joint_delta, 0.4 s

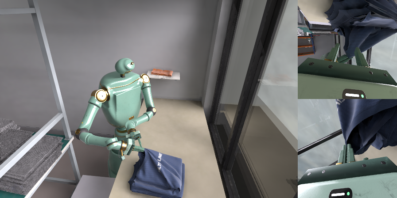R joints 27 49 -20 99 113 -55 -116, 549 -243 1009, 55 74 -38, -34 -22 -92, 2. L joints 45 -10 -84 82 -9 -76 83, 466 -216 956, 87 -41 -28, 48 85 23, 48. Torso joints 360. Base. Camera 1209 -857 1877, -62 63 -47, 71 70 1

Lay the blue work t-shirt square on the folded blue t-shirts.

R499499501499501500497501 L509473520423434575617500 B500500500
